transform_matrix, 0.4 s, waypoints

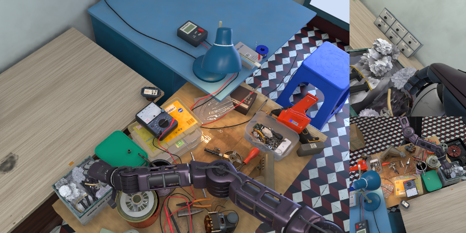R 717 45 159, 33 7 -94, 92 19 34, 48, tips 13 7 104, 18 68 105, 3 68 105, -10 68 102, -23 71 92. Camera 246 240 1244, 33 -44 -84, -76 -65 4
matrix: -0.206 0.921 0.331 0.717 0.978 0.194 0.070 0.045 0.000 0.339 -0.941 0.159; gripper: 0.048; thumb: 0.013 0.007 0.104; index: 0.018 0.068 0.105; middle: 0.003 0.068 0.105; ring: -0.010 0.068 0.102; little: -0.023 0.071 0.092

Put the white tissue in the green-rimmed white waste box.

matrix: -0.206 0.921 0.332 0.706 0.979 0.193 0.071 0.037 0.001 0.339 -0.941 0.203; gripper: 0.063; thumb: 0.013 0.001 0.105; index: 0.018 0.077 0.105; middle: 0.003 0.076 0.105; ring: -0.010 0.077 0.102; little: -0.023 0.076 0.091
